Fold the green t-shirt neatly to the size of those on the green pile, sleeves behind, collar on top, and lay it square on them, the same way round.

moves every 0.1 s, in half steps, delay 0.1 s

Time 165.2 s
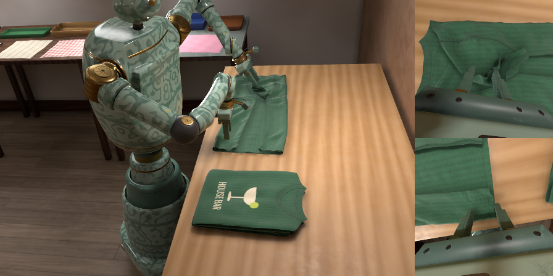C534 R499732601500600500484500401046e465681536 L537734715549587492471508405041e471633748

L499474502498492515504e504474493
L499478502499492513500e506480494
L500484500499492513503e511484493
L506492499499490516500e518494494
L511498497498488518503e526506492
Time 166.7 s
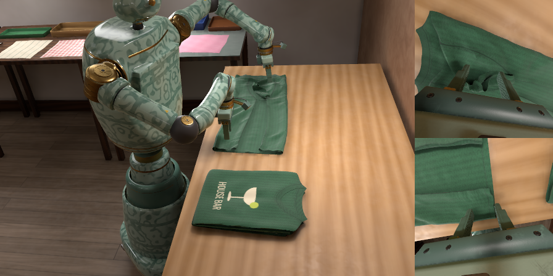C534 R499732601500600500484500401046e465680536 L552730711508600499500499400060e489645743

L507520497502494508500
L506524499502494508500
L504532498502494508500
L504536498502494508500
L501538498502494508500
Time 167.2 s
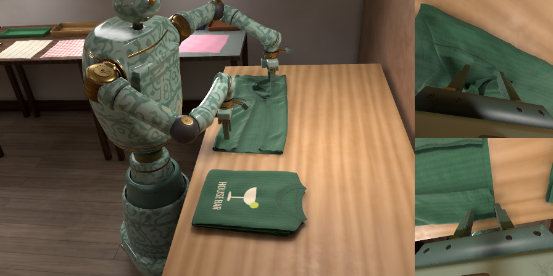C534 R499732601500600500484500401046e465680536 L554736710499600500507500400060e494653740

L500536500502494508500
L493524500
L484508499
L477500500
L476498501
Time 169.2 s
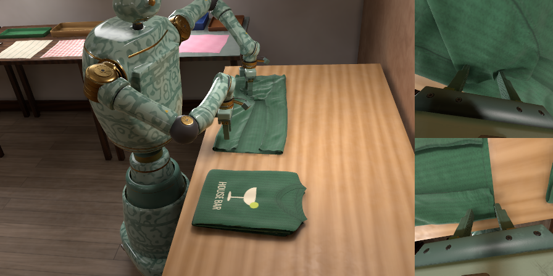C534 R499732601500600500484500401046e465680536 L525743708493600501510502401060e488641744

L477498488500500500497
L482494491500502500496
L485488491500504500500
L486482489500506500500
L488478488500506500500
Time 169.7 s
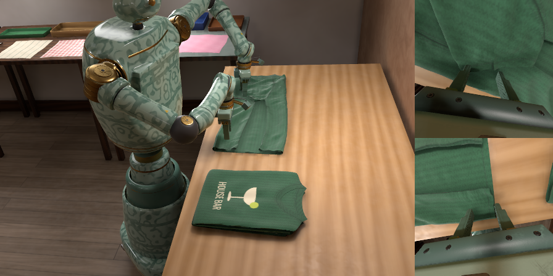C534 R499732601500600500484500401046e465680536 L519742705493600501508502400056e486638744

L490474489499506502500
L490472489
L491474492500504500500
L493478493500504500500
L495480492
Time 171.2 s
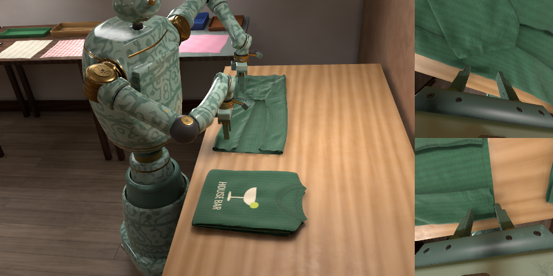C534 R499732601500600500484500401046e465680536 L518731698493600501501501400053e485634744

L524496465501502498500
R497502501 L527496460499502497500
R499502502 L530496455499504497500
R497502501 L530496451
R497502501 L535496447499504497500
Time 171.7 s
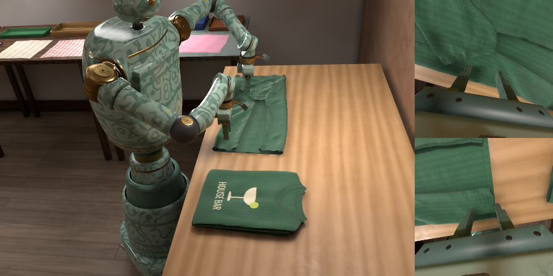C534 R499732601500600500484500401046e465681537 L524730688495600501498501400053e491645742

R497502501 L537496440499504497497
R496504502 L538496434499504497500
R496504502 L538496430499504497500e545568453
R496504502 L539496425499506497500
R496504502 L537496421499506497500
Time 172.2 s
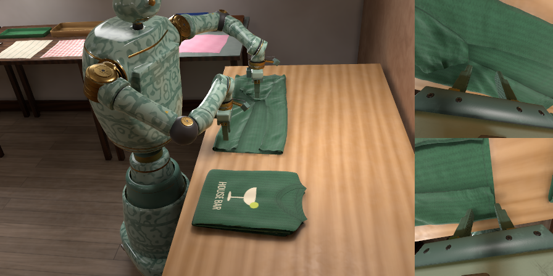C534 R498733601500600500484500401046e465682537 L534729672496600501495500400050e501665734

R496504502 L531498418499506497500
R496504502 L530498417499506494496
R497504501 L524498416499506494500
R497504501 L516498416499506494500
R496504502 L509500416499504497500
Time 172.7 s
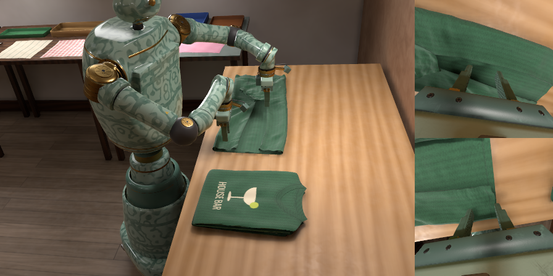C534 R497735602500600500484500401046e464683537 L543728648499600500488500401050e514679712

R496504502 L504502418
R496504502 L503506419500502500500
R494504501 L502508421
R494504501 L501510426498502499500
R496504502 L501510430
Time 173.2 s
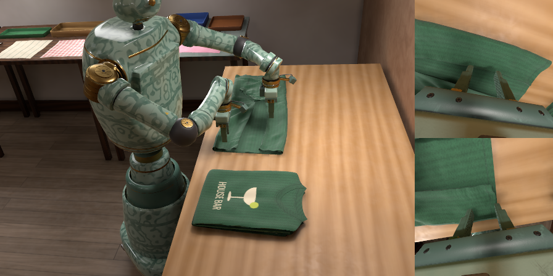C534 R496736602500600500484500401046e464683537 L545730627500600501486501401046e521683692

R496504502 L499512433
R496502502 L498512438
R497502501 L497512444498502499500
R498502503 L496512449
R496504502 L495512455
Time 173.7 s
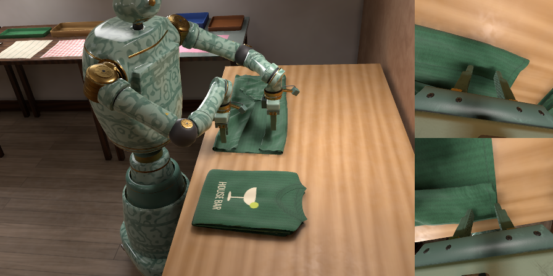C534 R496737603500600500484500401046e464684538 L544733611500600500485500401046e522685680

L496510457e494512456
R497502501 L495510462
L495510466
L494508471500502500500
R499500502 L495506474
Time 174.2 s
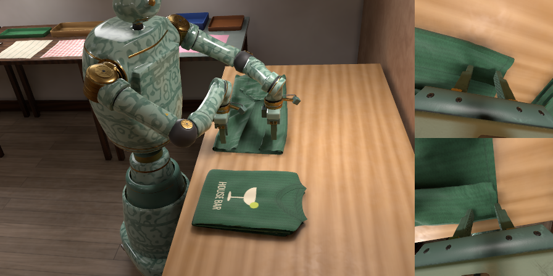C534 R495738603500600500484500401046e464684538 L543736601500600500485500401046e521688669

R497502501 L496506476
L496506479
L498504487
hold
hold
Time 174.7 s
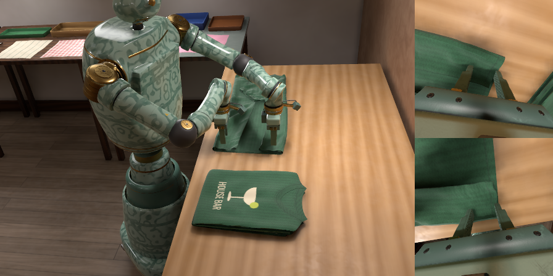C534 R495738603500600500484500401046e464685538 L543738595499600500484500401046e520688663

hold
R497508501e493512503 L500508500
R494518501 L501518498
R493522500 L501522498
R493520500 L503520499
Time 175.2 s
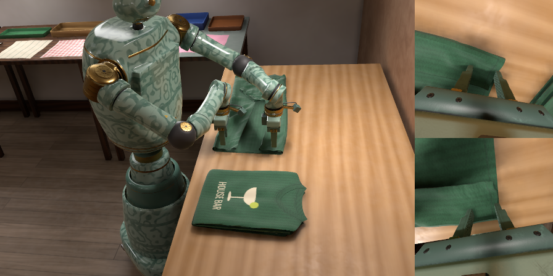C534 R494741603500600500484500401046e462687538 L543741595499600500484500401046e519689663

R496518500 L501516498
R497516501 L499514497
R499512502 L498512499
R500510500 L500512500
R500510500 L500510500
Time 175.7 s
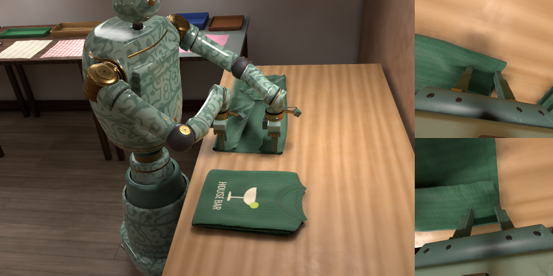C534 R494745603500600500484500401046e461690539 L543745594500600500484500401046e518691662

R500510500 L500508500
R499506502 L499506502
R500506500 L499506502
R500506500
L500506500
R500506500500500500495 L500506500500500500495
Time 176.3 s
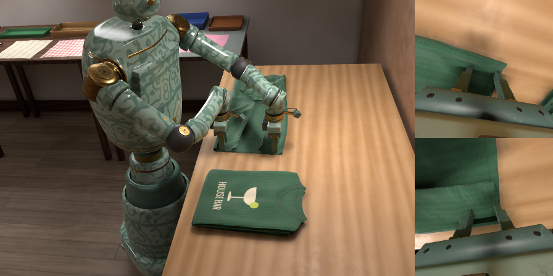C534 R494746603500600500484500401046e460690539 L543746594500600500484500401046e517691662

L499506502
R499506502
hold
R499506502502500501495 L501506503502500501495
hold
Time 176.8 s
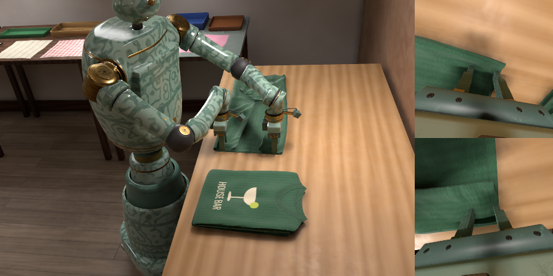C534 R494747603500600500484500401036e460690539 L543746594500600499484499401037e517691662

L501506503500500500497
hold
R499506502500500500495 L500506504500500500497
hold
R499506502500500500497
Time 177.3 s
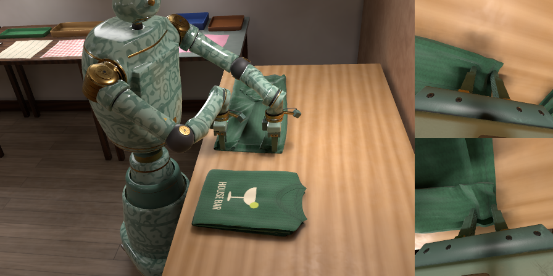C534 R494747603500600500484500401032e461690539 L543746594500600499484499401031e517692662

R499506502500500500490
R500506500502500501497 L501506503502500501495
R500506500
L501506503503500499497
hold
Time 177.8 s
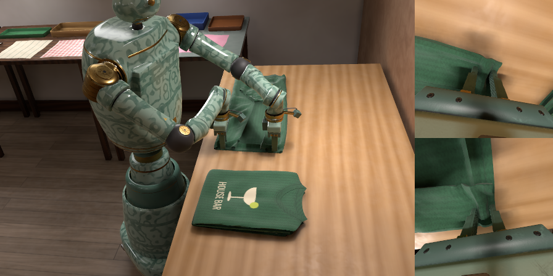C534 R494746604500600500484500401026e461690540 L543746595500600500484500401024e517691662

R500506500500500500495 L501506503500500500497
hold
hold
hold
R499506502500500500494 L501506503500500500494
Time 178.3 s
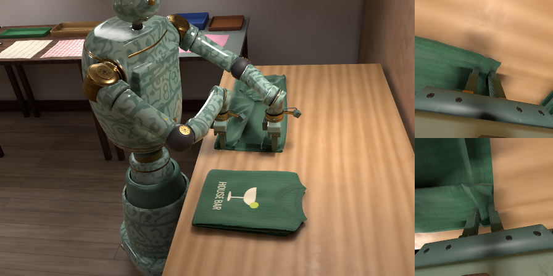C534 R494746604500600500484500401021e461690540 L543746595500600499484499401021e517691662

hold
hold
hold
R499506502500500500492 L500506504502500501492
R501506503500500500492 L500506504502500501492
R499506502500500500495 L500506504502500501495
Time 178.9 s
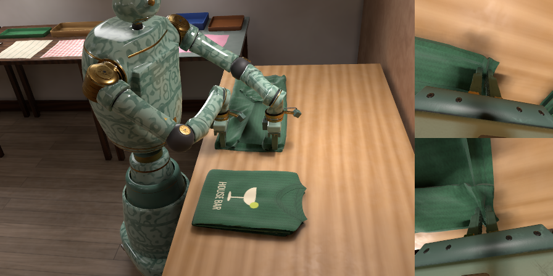C534 R494746604500600500484500401009e461690540 L543746595500600499484499401009e517691663

R499506502502500501495 L500506504501500498495
hold
hold
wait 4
R498502499 L499504502
R498498496 L500500500
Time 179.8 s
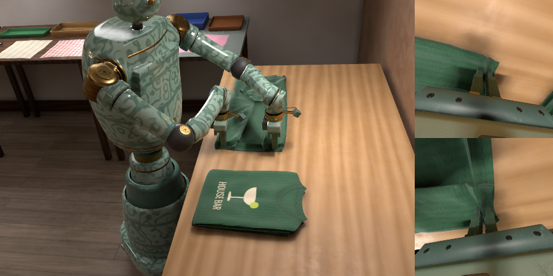C534 R494746604500600500484500401007e461690540 L543746595501600499484499401007e517692663

R499496494 L499496497
R498492492 L499492494
R496488491 L498488492
R496486488 L499486490
R496486483 L498486487
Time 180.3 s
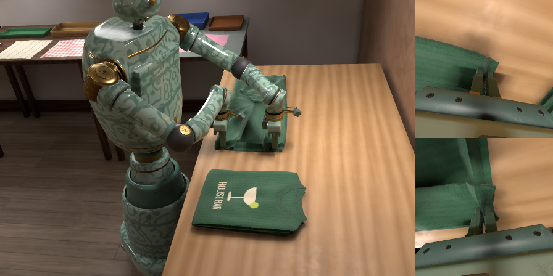C534 R494744603500600500484500401007e461689537 L543744594501600500484500401007e518690662

R495488481498500499500 L496488483499500502500
R496488476497500501500 L496488479497498501500
R495488474494500501500 L494488475496498500500
R495488466494500501500e494492480 L494488468494500501500
R493490463494500501500 L494488464494500501500
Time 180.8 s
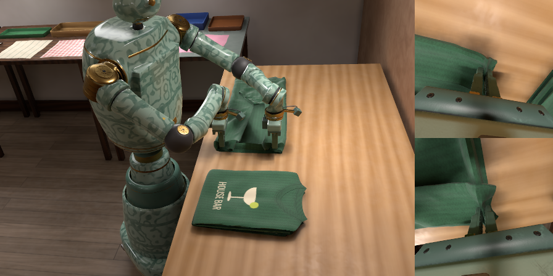C534 R493741596500600498484498401007e460686532 L542741589500600498484498401007e518689657

R493492458494500501500 L492490460494500501500
R492492455494500501500 L493492458496500500500
R491492457494500501500 L494492456496500500500
R492494460494500501500 L491492457496500500500
R493496463494500501500 L492494460496500500500
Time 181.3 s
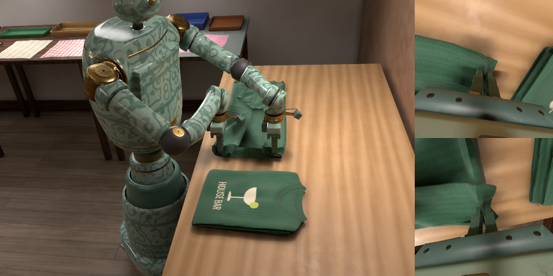C534 R491739585499600493484493402007e457683525 L541739578499600493484493401007e516687648

R494496464 L494496464496500500500
R496498469497500501500 L494498468
R495500474497500501500 L493498472497500501500
R495500478497500501500 L496498476497500501500
R495498481497500501500 L496498479
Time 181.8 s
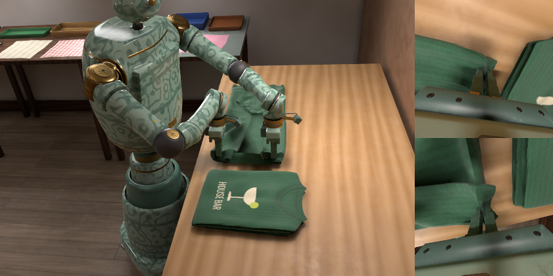C534 R490739577499600491484491402007e454681520 L539739570498600491484491402007e514685642

R498494492 L498494492
R500488504e503500502 L500488504
R500486512e506498506 L502484513
R502484513500500500500 L502484513
R502482513 L502482513
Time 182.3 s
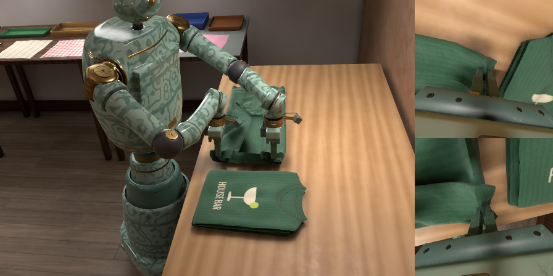C534 R489737576498599490484490402007e454681519 L539737568498600490484490402007e514684641

R502482515 L502482515
R503480518502500501500 L503478518
R502476520 L502476520502500501500
R501472522503500499500 L503472523503500499500
R501470524 L503470525
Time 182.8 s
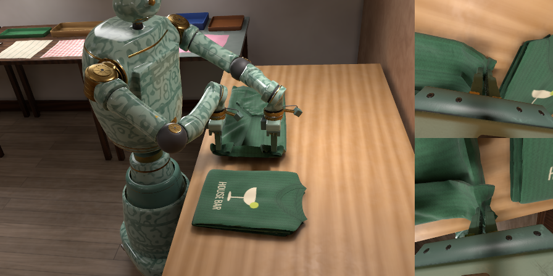C534 R490731581498600491484491402007e459676522 L540731573498600491484491402007e517683647

R504466528 L504468528
R504464531 L504464531502500501500
R505460534503500499500 L504460535
R505458538e525474525 L505456538503500499500
R504452543e528470531 L506454544504500500500
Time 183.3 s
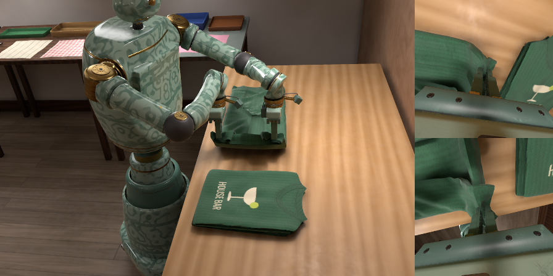C534 R491721589499600493484493402007e465668527 L541721581499600492484492402007e522679655

R507448546502500501500 L506450548
R508444552503500499500 L508444552503500499500
R508442556503500499500 L508440556503500499500
R507438558503500499500 L508438559504500500500
R508438559e523454550 L509438562
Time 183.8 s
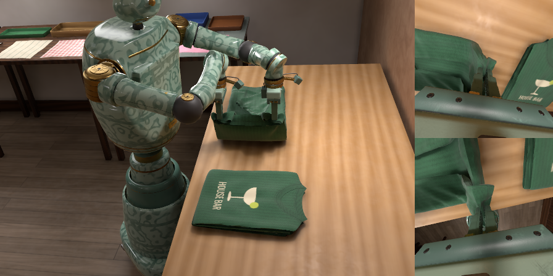C534 R493709601499600494484494401007e471659535 L543709593500600494484494402007e527673664

R508440559503500499500e520458552 L508440559503500502500
R508444556e516460550 L508444556
R508448552503500499500 L507448554504500500500
R507452549 L506452551
R507456546503500499500 L507454546
